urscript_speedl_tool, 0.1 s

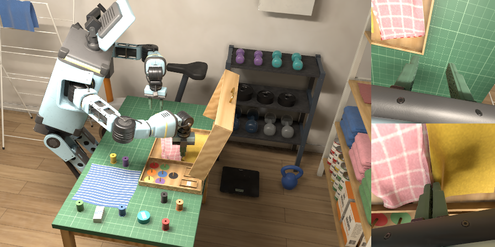R 40 1238 1503, 1 100 1, 100 -1 3, 2. L -111 1116 1738, 1 100 1, -98 1 17, 46. Base. Camera 1280, 3 57 82, 100 -4 0

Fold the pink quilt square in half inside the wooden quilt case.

speedl(in_tool([0.005, -0.009, -0.040, 0.00, 0.00, 0.00]), a=5) # right
rq_move(255) # right
speedl(in_tool([0.000, 0.000, 0.000, 0.00, 0.00, 0.00]), a=5) # left
rq_move(148) # left
set_base([0.000, 0.000, 0.00])
